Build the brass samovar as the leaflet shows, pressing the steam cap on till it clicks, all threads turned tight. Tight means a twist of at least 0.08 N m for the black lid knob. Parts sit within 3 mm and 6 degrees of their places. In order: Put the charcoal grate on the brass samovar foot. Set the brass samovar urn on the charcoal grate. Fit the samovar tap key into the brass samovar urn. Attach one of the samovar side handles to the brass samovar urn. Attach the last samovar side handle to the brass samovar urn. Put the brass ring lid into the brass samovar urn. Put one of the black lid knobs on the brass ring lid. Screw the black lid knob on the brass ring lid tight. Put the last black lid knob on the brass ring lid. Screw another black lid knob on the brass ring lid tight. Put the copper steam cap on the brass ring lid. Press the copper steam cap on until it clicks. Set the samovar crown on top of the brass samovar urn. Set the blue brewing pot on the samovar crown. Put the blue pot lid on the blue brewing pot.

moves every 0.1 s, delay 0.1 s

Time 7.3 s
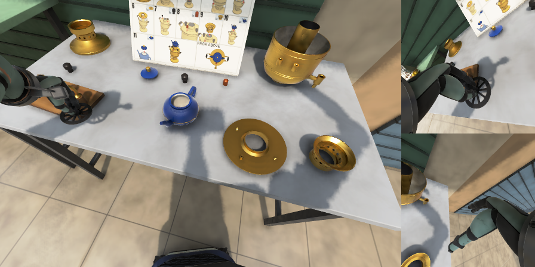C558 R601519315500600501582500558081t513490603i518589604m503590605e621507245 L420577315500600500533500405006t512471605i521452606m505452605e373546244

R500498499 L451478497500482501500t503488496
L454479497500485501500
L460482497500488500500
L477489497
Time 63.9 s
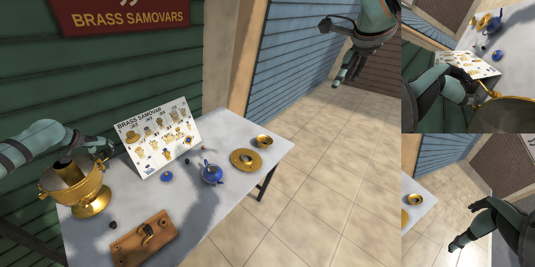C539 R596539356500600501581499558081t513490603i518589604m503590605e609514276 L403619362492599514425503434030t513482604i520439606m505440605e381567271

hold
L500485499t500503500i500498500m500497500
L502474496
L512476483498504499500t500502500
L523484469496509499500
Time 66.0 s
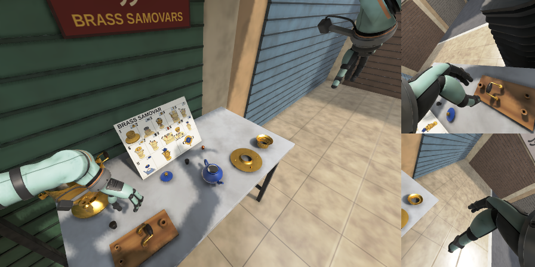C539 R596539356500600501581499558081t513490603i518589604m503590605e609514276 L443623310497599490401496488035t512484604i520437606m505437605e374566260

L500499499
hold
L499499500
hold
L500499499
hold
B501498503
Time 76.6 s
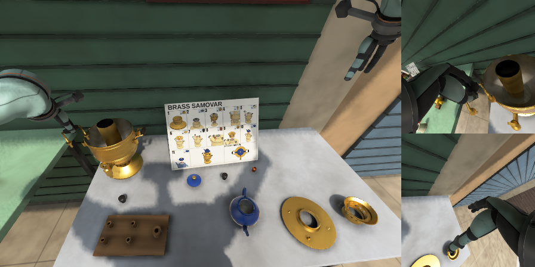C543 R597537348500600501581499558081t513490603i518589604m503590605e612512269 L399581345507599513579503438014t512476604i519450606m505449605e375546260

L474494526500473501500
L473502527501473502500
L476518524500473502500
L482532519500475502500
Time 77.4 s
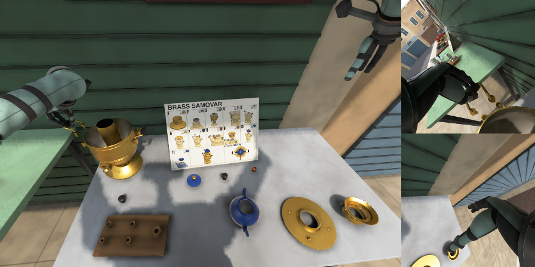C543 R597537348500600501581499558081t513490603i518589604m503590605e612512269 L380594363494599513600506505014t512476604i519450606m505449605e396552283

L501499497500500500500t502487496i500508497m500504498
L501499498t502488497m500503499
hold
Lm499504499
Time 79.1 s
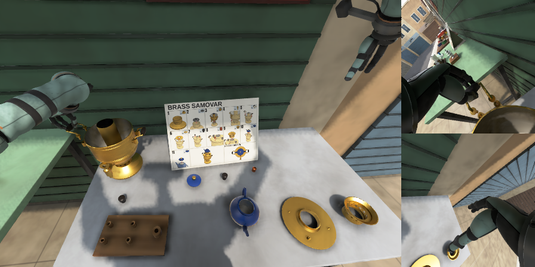C543 R597537348500600501581499558081t513490603i518589604m503590605e612512269 L381596363495599513600504508014t513475604i521450606m506449605e396553283

L501505499
L502504498500500499500t502483495
L503503498
L502502498
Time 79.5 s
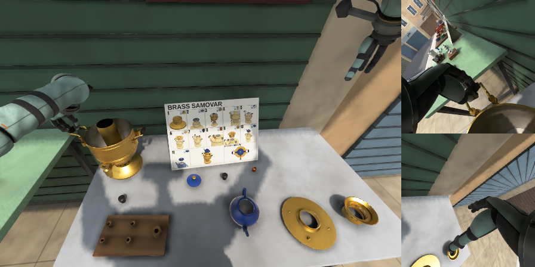C543 R597537348500600501581499558081t513490603i518589604m503590605e612512269 L381599363499599512599499511014t513475604i520449606m506449605e398555284

Lt502486496i498510497m499505498
Lt503485495i498511496m499506498
hold
hold
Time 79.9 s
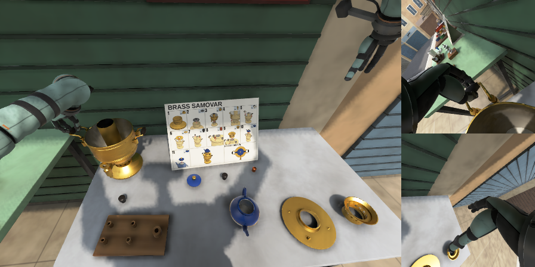C543 R597537348500600501581499558081t513490603i518589604m503590605e612512269 L382600363499599512599499511013t513475604i520449606m505448605e398555285

hold
L501502499
L501506499
L501507498t502485495m500507497
L501507499
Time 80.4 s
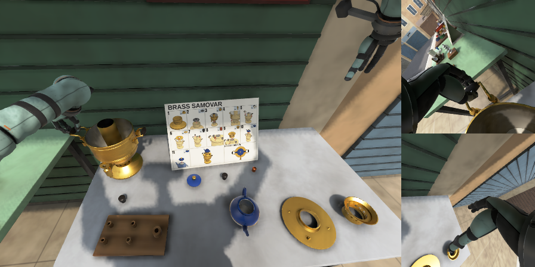C543 R597537348500600501581499558081t513490603i518589604m503590605e612512269 L382601363499599512599500511013t513474604i520448606m505448606e399556285

L502505499
Lt500494498m500504498
Lm500503499
Li499505499
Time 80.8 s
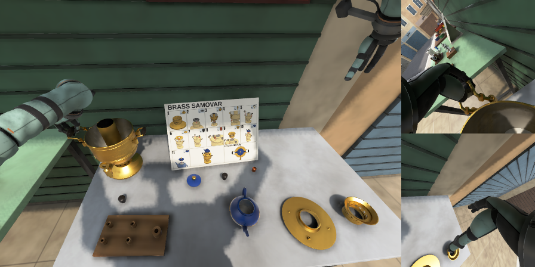C543 R597537348500600501581499558081t513490603i518589604m503590605e612512269 L382603363499599511599499511000t514464601i519456604m505455602e398557284

Lt501494498
Lt499507503i501498501m500497503
Lt499508503i501497501m500500503
Lm500501502
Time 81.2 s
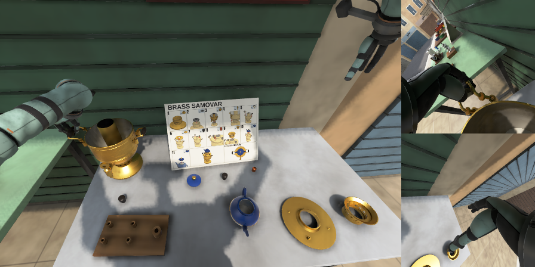C543 R597537348500600501581499558081t513490603i518589604m503590605e612512269 L382603363499599512599499511000t513465602i519456605m505456603e399557285

L500497498t500504501m500504500
L500491498t501494499i500503499m500501499
L500485498t502487496i499506498m499503497
L500483498t502483494i498508497m499505496
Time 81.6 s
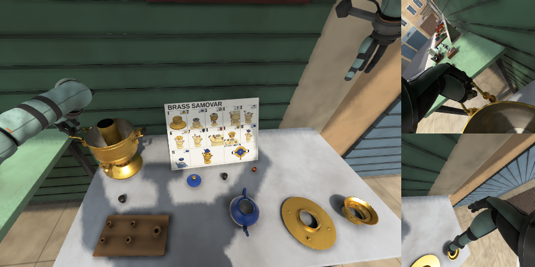C543 R597537348500600501581499558081t513490603i518589604m503590605e612512269 L382603362499599511599499511003t512471604i520454605m505457605e398556284

L500484498t501490496i499505498m500503498
L500490498t500498499i500502499m500501500
Lt500505502i501499501m501498502
L500498499t500502502i501501501m500500502
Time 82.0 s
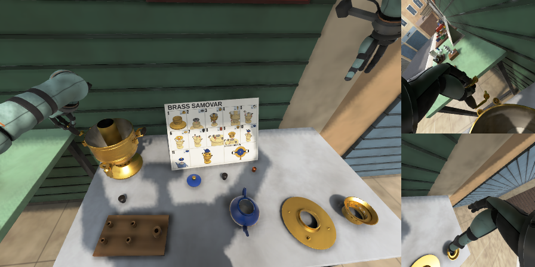C543 R597537348500600501581499558081t513490603i518589604m503590605e612512269 L382597363499599512599499510000t513464602i519457604m505458603e398554284

Lm500498501
Lt500498501i500502500
Lt500499499m500502499
Lt501493497i498504498m500506498
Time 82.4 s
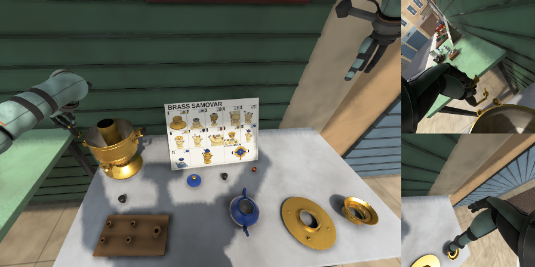C543 R597537348500600501581499558081t513490603i518589604m503590605e612512269 L382596363499599512599499511000t513467605i521457606m505456605e398554285

Lt502487494i498507497m499508496
L500497498t502486494i498507497m499507496
L500492498
L500487498
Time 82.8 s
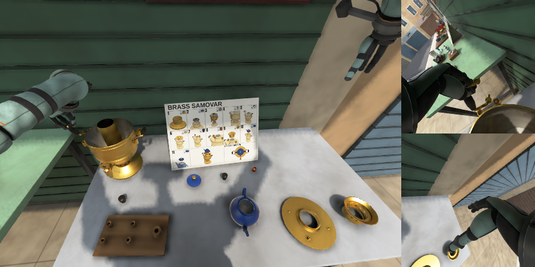C543 R597537348500600501581499558081t513490603i518589604m503590605e612512269 L382596363499599512599499511000t513464603i520459605m505459604e398554285

L501485498
L501485498
L501485496500501500500
L503485494500502500500
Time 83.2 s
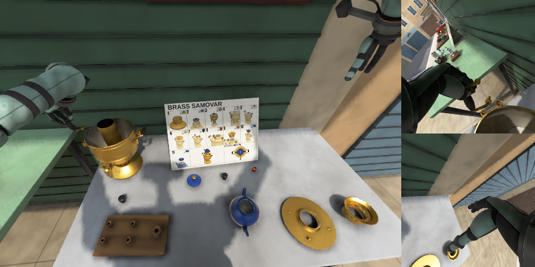C543 R597537348500600501581499558081t513490603i518589604m503590605e612512269 L382592363499599512599500510000t513463603i520459605m504459604e398551285

L508486487500504500500
L514489479500506500500
L517492475500508500500e478493481
L518495474500509500500
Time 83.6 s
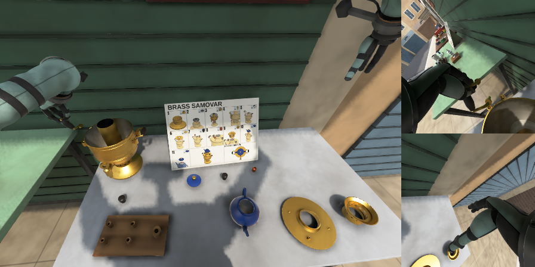C543 R597537348500600501581500558081t513490603i518589604m503590605e612512269 L385586358500599512600500504000t513463603i520459605m504459604e392549280

L518497473499510499500
R500498499 L519499473499510499500
L520499475499511499500
L521500476499511499500
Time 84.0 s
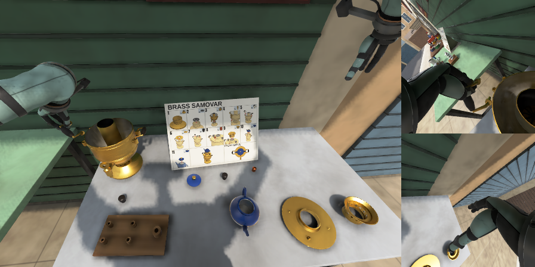C543 R597537348500600501581499558081t513490603i518589604m503590605e612512269 L394584347501599512599500490000t513463603i520459605m504459604e383546272

L523502477499512499500
L524502479500512500500
L525503481500512500500
L526505483499513499500
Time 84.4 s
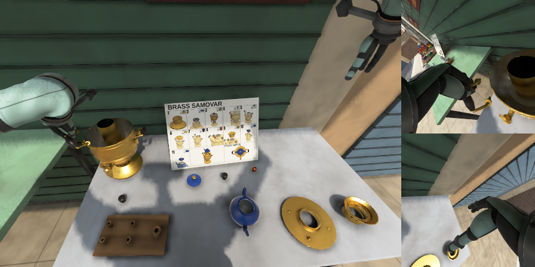C543 R597537348500600501581499558081t513490603i518589604m503590605e612512269 L404585337503599512596500472000t513463603i520459605m504459604e379545266

L527505485499513499500
L528505487499513500500
L528506489500514500500
L528507491500514499500e503513505
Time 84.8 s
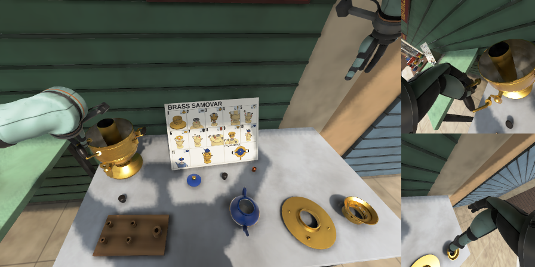C543 R597537348500600501581499558081t513490603i518589604m503590605e612512269 L414588331505599511590500456000t513463603i520459605m504459604e378545265

L529508492499514499500
L529508493500514500500
L529509493500514500500
L528510493500514499500
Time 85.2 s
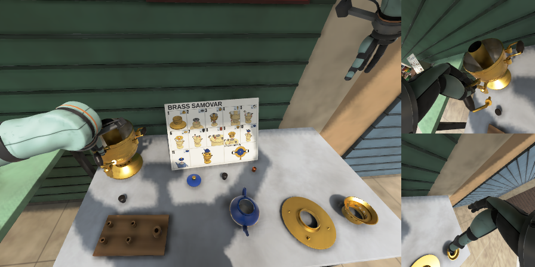C543 R597537348500600501581499558081t513490603i518589604m503590605e612512269 L428592328507599509576500435000t513463603i520459605m504459604e380550268

L528511494500514499500
L527512495500514500500
L527513495500513500500
L526514495500513499500
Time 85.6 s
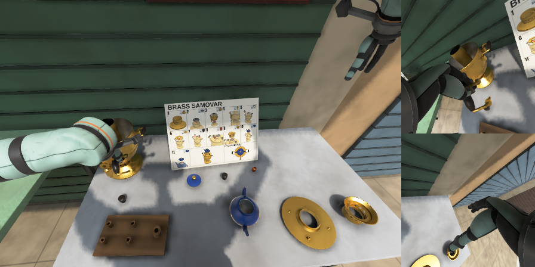C543 R597537348500600501581499558081t513490603i518589604m503590605e612512269 L441598325509599507561500421000t513463603i520459605m504459604e383556272

L525515495500513499500
L525515495500513500500
L525516495500513500500
L524518496500513500500
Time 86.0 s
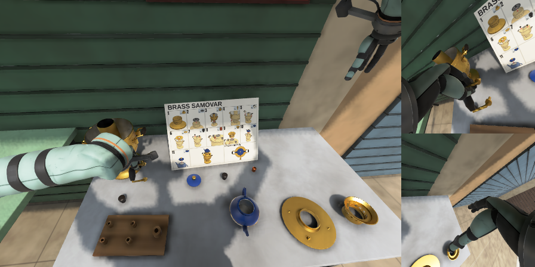C543 R597537348500600501581499558081t513490603i518589604m503590605e612512269 L452605324510599505544500410000t513463603i520459605m504459604e387564275

L523519496500512499500
L522519496500512499500
L521520497500511500500
L521521497500511500500
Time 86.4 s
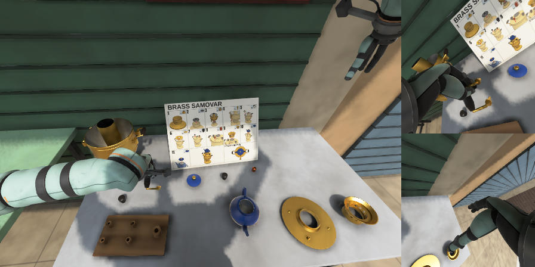C543 R597537348500600501581499558081t513490603i518589604m503590605e612512269 L463614322511599502526499403000t513463603i520459605m504459604e392572276

L521520497501510499500
L520521497501510499500
L519522496500509500500
L517523496500508500500
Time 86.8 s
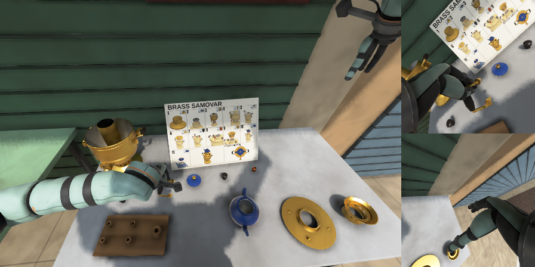C543 R597537348500600501581499558081t513490603i518589604m503590605e612512269 L472624321512599501510499401000t513463603i520459605m504459604e397580277

L512521498500506499500
L507520498500504499500
L503517498
L500513499501501500500
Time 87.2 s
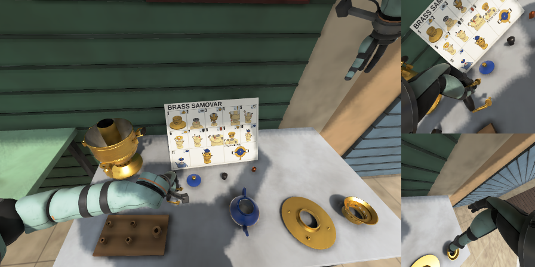C543 R597537348500600501581499558081t513490603i518589604m503590605e612512269 L478634320512599499501499400000t513463603i520459605m504459604e401587276

L499507499
hold
L499499499
hold
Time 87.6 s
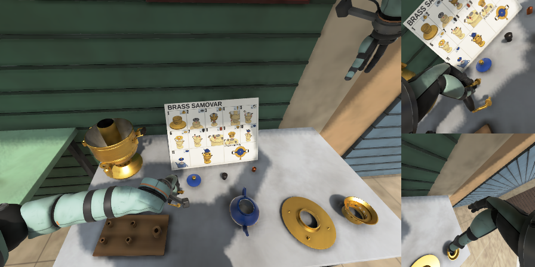C543 R597537348500600501581499558081t513490603i518589604m503590605e612512269 L479639320512599500500500400000t513463603i520459605m504459604e401589275

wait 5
L499498500
hold
hold
hold
L500503499
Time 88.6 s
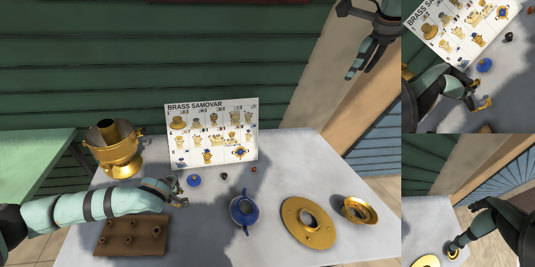C543 R597537348500600501581499558081t513490603i518589604m503590605e612512269 L478638321512599500500500400000t513463603i520459605m504459604e401589275

L500507499
L499509499
L499509501
L499507503
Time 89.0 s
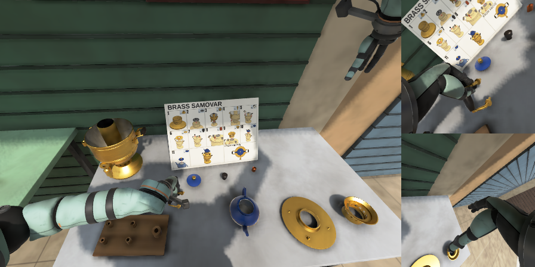C543 R597537348500600501581499558081t513490603i518589604m503590605e612512269 L478642321512599500500500400000t513463603i520459605m504459604e402590274

L500506505
L500505507
L500505507
L500505507
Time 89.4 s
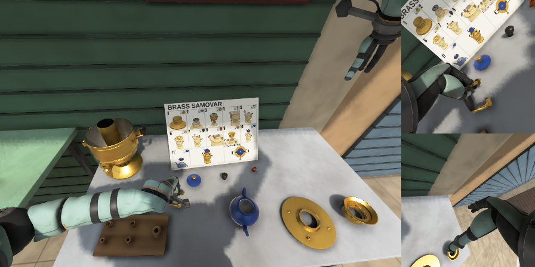C543 R597537348500600501581499558081t513490603i518589604m503590605e612512269 L479645323512599500500500400000t513463603i520459605m504459604e403591275

L500505507
L499506506
L498506505
L497506504
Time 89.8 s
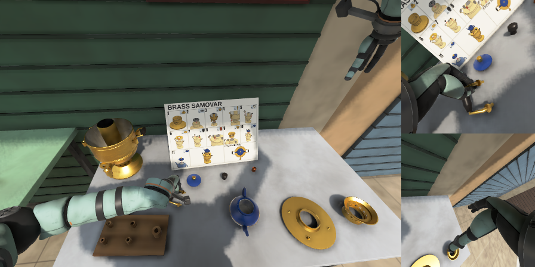C543 R597537348500600501581499558081t513490603i518589604m503590605e612512269 L479648327512599500500500400000t513462602i520459605m504460604e405592275

L496507502t501492497i498505498m500504498
L494507501t501494498i498504498m500503499
L494506500t500498500i499502499m500501500
L496504499
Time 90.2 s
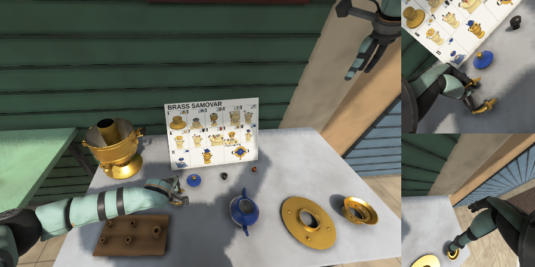C543 R597537348500600501581499558081t513490603i518589604m503590605e612512269 L477652328512599500500500400000t513463603i520459605m505459604e405593274

Lt501495499i499503499m500502499
Lt501493497i498505498m500503498
Lt501491497i498506498m500504498
Lt501490496i498507498m500505498
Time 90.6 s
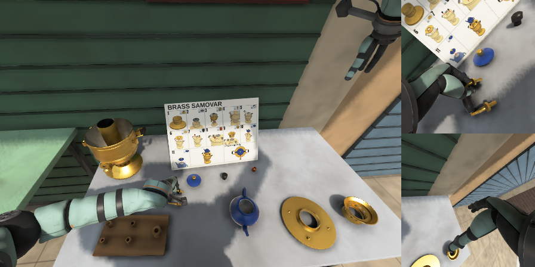C543 R597537348500600501581499558081t513490603i518589604m503590605e612512269 L476653328512599500500500400000t513463603i520458605m505459604e404594274

Lt502489495i498507497m500506497
Lt502488495i497508497
Li498507497
Lt501496498i499501499m500500499
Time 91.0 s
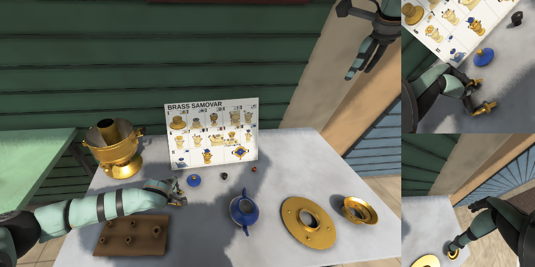C543 R597537348500600501581499558081t513490603i518589604m503590605e612512269 L476653328512599500500500400000t513462603i520458605m506460604e404594274

Lt500507501i500493500m501491501
Lt500514501i501487501m500488501
Li501488500m500487501
Li500491500
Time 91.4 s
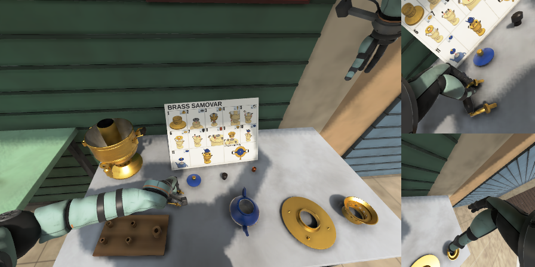C543 R597537348500600501581499558081t513490603i518589604m503590605e612512269 L476653328512599500500500400002t513468604i520453606m506453605e404594274

hold
hold
hold
hold
hold
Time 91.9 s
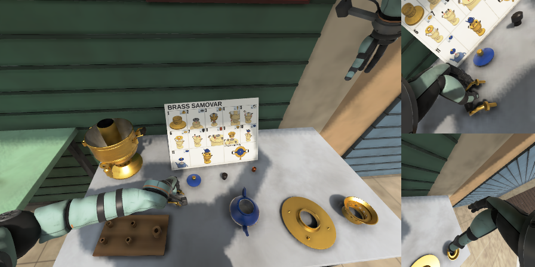C543 R597537348500600501581499558081t513490603i518589604m503590605e612512269 L476653328512599500500500400019t513477604i520445606m506445605e404594274

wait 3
Lt499503500i500497500m499497500
Lt499506500i500494499m499494500
hold
Lt500504500i500496500
hold
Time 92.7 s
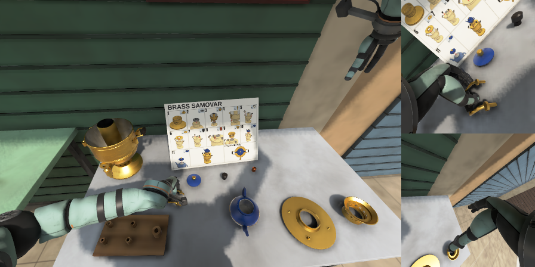C543 R597537348500600501581499558081t513490603i518589604m503590605e612512269 L476653328512599500500500400030t512482604i520439605m505439605e404594274

hold
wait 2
L499487499
L498475499500499500500
L491467499500496500500
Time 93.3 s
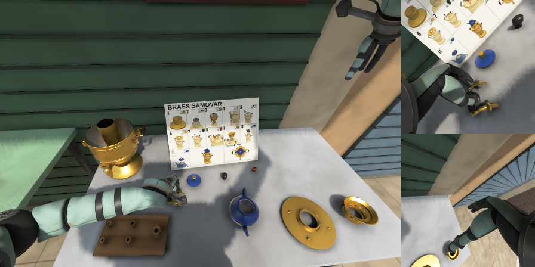C543 R597537348500600501581499558081t513490603i518589604m503590605e612512269 L476650328512599500500500400032t513483604i520438605m505439605e404593274

L481464500499492500500
L468467500499486500500e481482498
L458473500499481499500e478482493
L453477501498479499500e477484490
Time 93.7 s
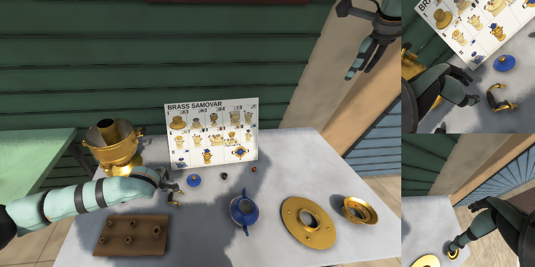C543 R597537348500600501581500558081t513490603i518589604m503590605e612512269 L466636329512599501516499401032t513483604i520438605m505439605e397586274

L452480501498479499500e478485489
L454483500499482500500
L460485500499486500500
L476491500499492500500
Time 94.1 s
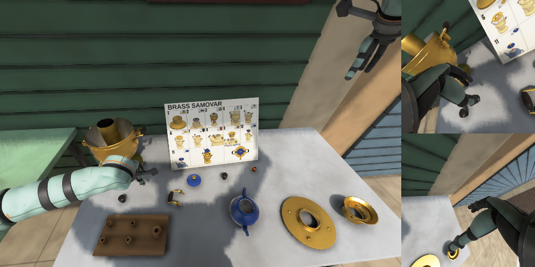C543 R597537348500600501581499558081t513490603i518589604m503590605e612512269 L446628330513599503544496410032t513483604i520438605m505439605e387579268

L492496500
hold
hold
hold
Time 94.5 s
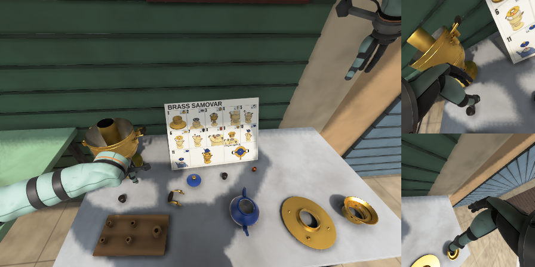C543 R597537348500600501581499558081t513490603i518589604m503590605e612512269 L442626330513599502548496412032t513483604i520438605m505439605e384577267

hold
B499498500
B498491500
B496480500
B494470500
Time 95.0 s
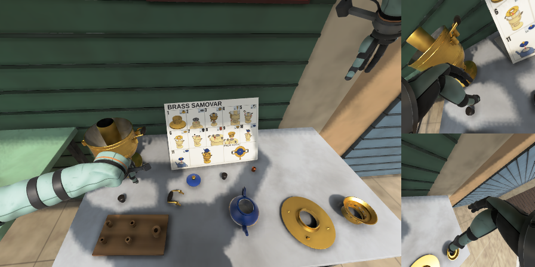C543 R597537348501600501581499558081t513490603i518589604m503590605e613512269 L442627330513599502547496412032t513483604i520438605m505439605e386577267

B491461500
B489453500
B488446500
B487441500
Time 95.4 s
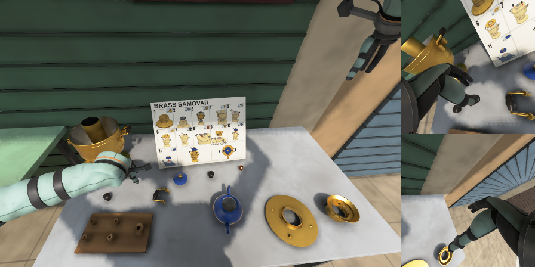C543 R598537348500600501581499558081t513490603i518589604m503590605e613512269 L442626330513599502547496412032t513483604i520438605m505439605e385577267

B486438500
B486436500
B486435500
B486436500
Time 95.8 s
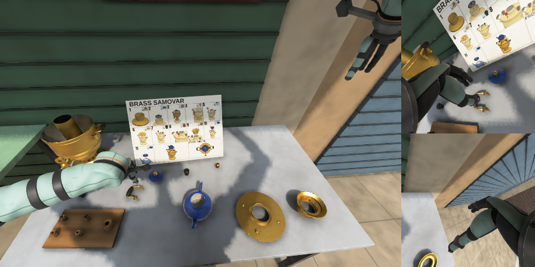C543 R597537348500600501581499558081t513490603i518589604m503590605e612512269 L442627330513599502548496412032t513483604i520438605m505439605e385577267

B487440500
B488445500
B489451500
B491458500
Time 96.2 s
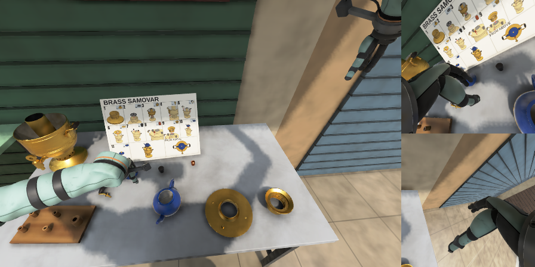C543 R597537348500600501581500558081t513490603i518589604m503590605e611512269 L441626330513599502548496412032t513483604i520438605m505439605e383577267

B493467500
B495477500
B497486500
hold
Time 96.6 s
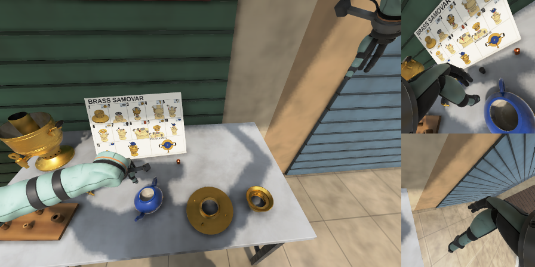C543 R596537348500600501581500558081t513490603i518589604m503590605e610512270 L441626330513599502548496412032t513483604i520438605m505439605e383577267

hold
hold
hold
hold
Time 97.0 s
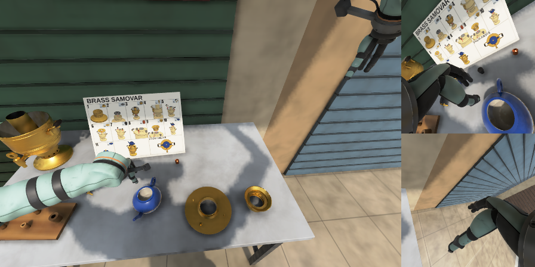C543 R597537348500600501581499558081t513490603i518589604m503590605e612512269 L442627330513599502548496412032t513483604i520438605m505439605e385577266

hold
hold
hold
hold
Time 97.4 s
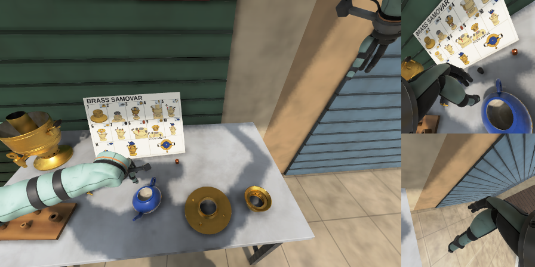C543 R597537348500600501581500558081t513490603i518589604m503590605e612512269 L442626330513599502548496412032t513483604i520438605m505439605e384577267

L481502501500494500500
L462504502500488499500
L452505502499483499500
L448506503499480499500
